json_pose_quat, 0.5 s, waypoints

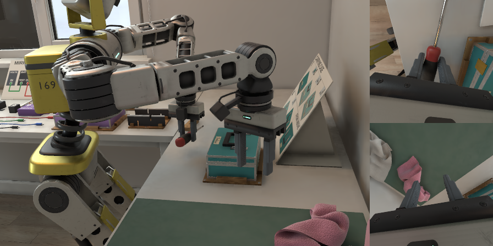R 421 -418 200, 0 1 -100, -71 70 0, 51. L 301 110 53, 0 0 -100, 88 -48 0, 31. Base. Camera 281 -1114 552, 1 94 -34, 100 -3 -6
{"right": {"position": [0.421, -0.418, 0.200], "rotation": [0.002, -0.384, 0.923, 0.002], "gripper": 0.051}, "left": {"position": [0.301, 0.110, 0.053], "rotation": [0.000, -0.861, -0.509, 0.000], "gripper": 0.031}, "base": [0.000, 0.000, 0.000]}

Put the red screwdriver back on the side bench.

{"right": {"position": [0.421, -0.419, 0.201], "rotation": [0.001, -0.385, 0.923, -0.001]}, "left": {"position": [0.301, 0.111, 0.034], "rotation": [0.000, -0.860, -0.510, 0.000], "gripper": 0.000}}
